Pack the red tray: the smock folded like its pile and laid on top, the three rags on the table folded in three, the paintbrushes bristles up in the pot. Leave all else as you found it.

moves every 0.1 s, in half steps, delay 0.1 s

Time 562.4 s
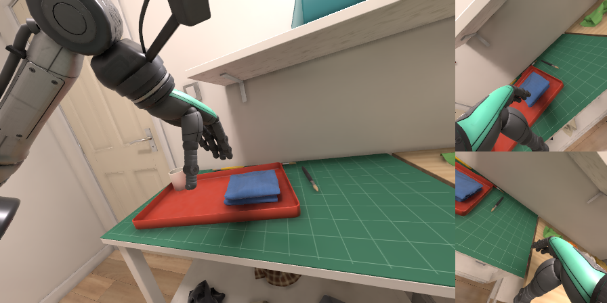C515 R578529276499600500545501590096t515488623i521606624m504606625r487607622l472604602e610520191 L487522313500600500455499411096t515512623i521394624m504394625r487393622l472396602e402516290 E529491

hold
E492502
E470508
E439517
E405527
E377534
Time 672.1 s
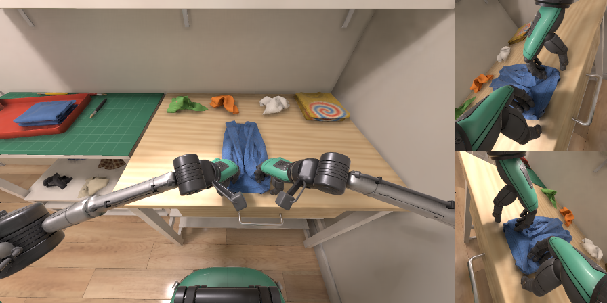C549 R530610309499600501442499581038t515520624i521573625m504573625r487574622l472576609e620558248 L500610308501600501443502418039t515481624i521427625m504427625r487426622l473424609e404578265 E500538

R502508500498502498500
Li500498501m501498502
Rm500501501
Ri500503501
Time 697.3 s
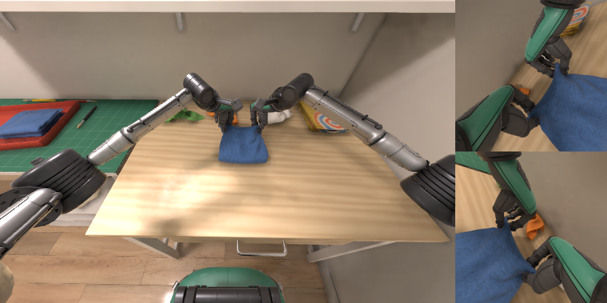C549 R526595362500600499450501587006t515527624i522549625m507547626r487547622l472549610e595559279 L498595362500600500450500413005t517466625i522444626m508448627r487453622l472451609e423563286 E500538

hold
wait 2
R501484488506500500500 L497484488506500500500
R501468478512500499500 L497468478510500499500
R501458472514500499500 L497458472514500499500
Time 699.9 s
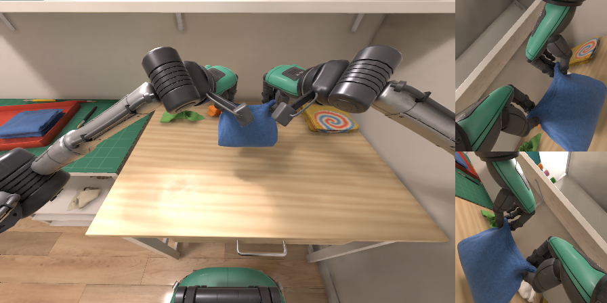C549 R527556341499589546450460577005t515529624i523551626m503548626r487547622l472549610e613550265 L497557341500588547451541423005t517465624i522443626m508447628r487453622l472451609e409559282 E500538

hold
hold
B500502500
B500506500
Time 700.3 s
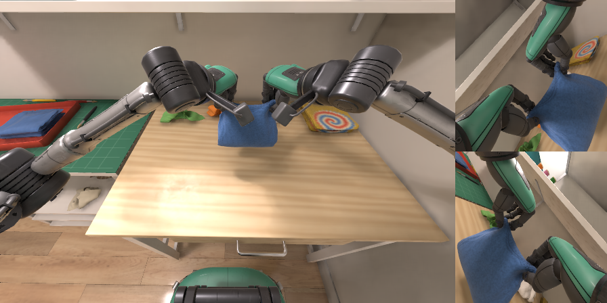C549 R527556341499589546450459577005t515529624i523551626m503548626r487547622l472549610e613550265 L497556341500588547451541423005t517465624i522443626m508447628r487453622l472451609e409558282 E500538

B500512500
B499519500
R496498500 B499525500
B499530500
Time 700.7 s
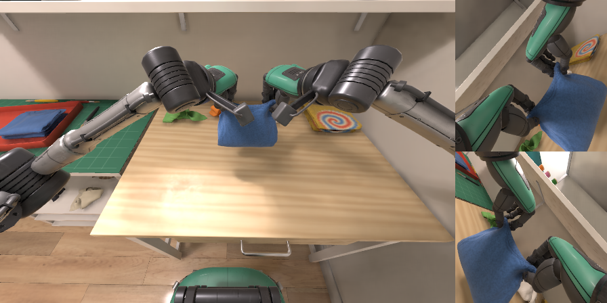C549 R527557341499589546450459577005t515529624i523551626m503548626r487547622l472549610e611550265 L497557341500588547451541423005t517465624i522443626m508447628r487453622l472451609e407558282 E500538

B499535500
B499540499
B499545499
B498550500
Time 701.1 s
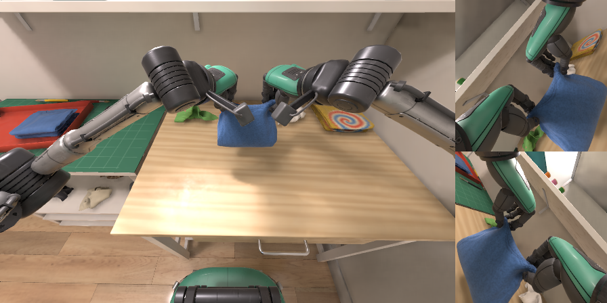C549 R527556341499589546450459577005t515529624i523551626m503548626r487547622l472549610e612551265 L497556341500588547451541423005t517465624i522443626m508447628r487453622l472451609e409558282 E500538

B498554500
B498557500
B498561499
B498564499
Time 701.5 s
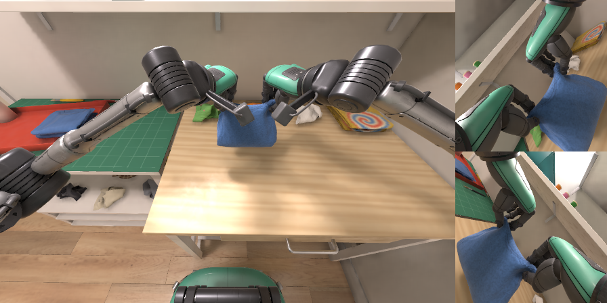C549 R527556341499589546450459577005t515529624i523551626m503548626r487547622l472549610e613551265 L497556341500588547451541423005t517465624i522443626m508447628r487453622l472451609e409558282 E500538

B498566499
B498567500
B498568500
B498569500
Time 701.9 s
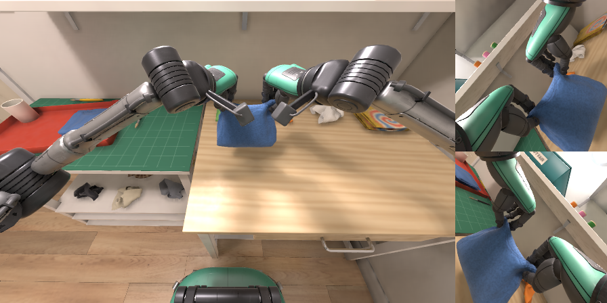C549 R527556341499589546450460577005t515529624i523551626m503548626r487547622l472549610e609551265 L497556341500588547451541423005t517465624i522443626m508447628r487453622l472451609e406558282 E500538

B497570500
B497570500
B498569499
B498567499
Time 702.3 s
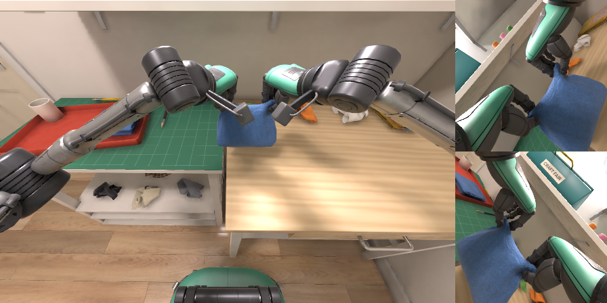C549 R527556341499589546450460577005t515529624i523551626m503548626r487547622l472549610e613551265 L497556341500588547451541423005t517465624i522443626m508447628r487453622l472451609e409558282 E500538

B498565499
B498563500
B498561500
B498557500
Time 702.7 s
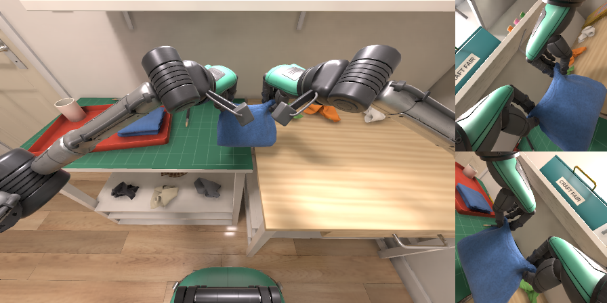C549 R527556341499589546450460577005t515529624i523551626m503548626r487547622l472549610e613551265 L497556341500588547451541423005t517465624i522443626m508447628r487453622l472451609e409558282 E500538

B498553500
B499549500
B499545499
B499540499
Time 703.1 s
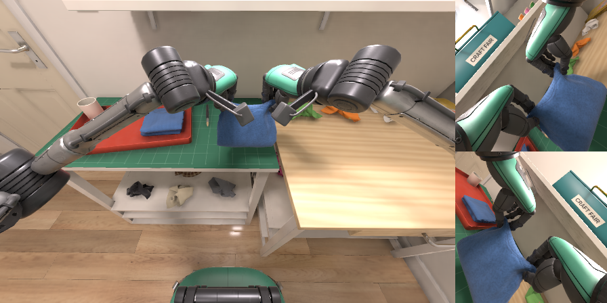C549 R527556341500589546450460577005t515529624i523551626m503548626r487547622l472549610e611551265 L497556341500588547451541423005t517465624i522443626m508447628r487453622l472451609e407558282 E500538

B498534500
B499529500
B499523500
B500518500
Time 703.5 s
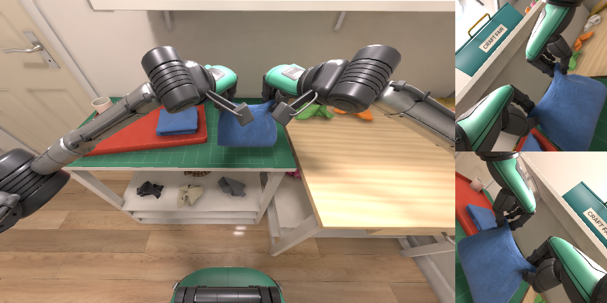C549 R527556341500589547450460577005t515529624i523551626m503548626r487547622l472549610e612551266 L497556341500588547451541423005t517465624i522443626m508447628r487453622l472451609e408558282 E500538

B500512500
hold
B502505502
B508513506
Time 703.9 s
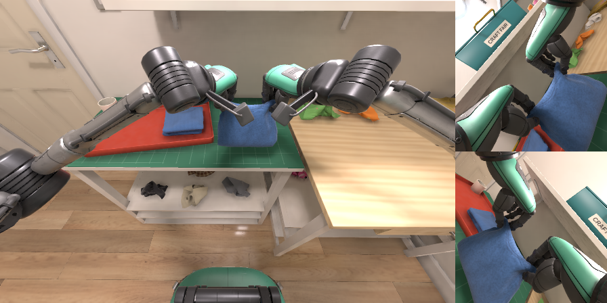C549 R527556341500589546450460577005t515529624i523551626m503548626r487547622l472549610e613551266 L497556341500588547451541423005t517465624i522443626m508447628r487453622l472451609e409558282 E500538

B517526511
B524537515
B529546519
B532551521
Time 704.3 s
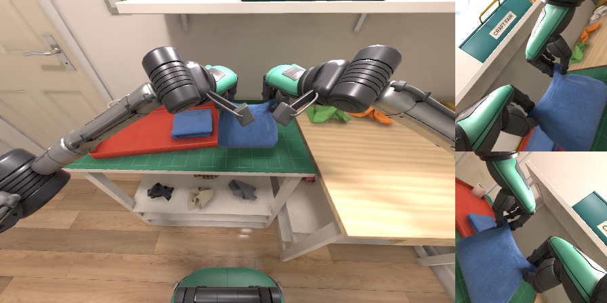C549 R527556341499588547450459576005t515529624i523551626m503548626r487547622l472549610e612551266 L497556341500588547450541423005t517465624i522443626m508447628r487453622l472451609e408559283 E500538

B534552522
B532549521
B529544519
B524537516
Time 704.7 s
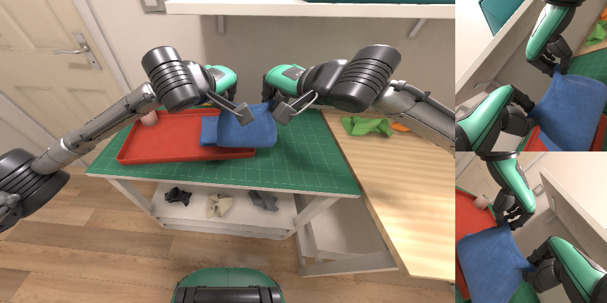C549 R527557341500589546450460577005t516529624i523551626m503548626r487547622l472549610e611550267 L497557341500588547451541423005t517465624i522443626m508447628r487453622l472451609e407558283 E500538

B518527512
B509515506
L506496496500500502500
L508496494
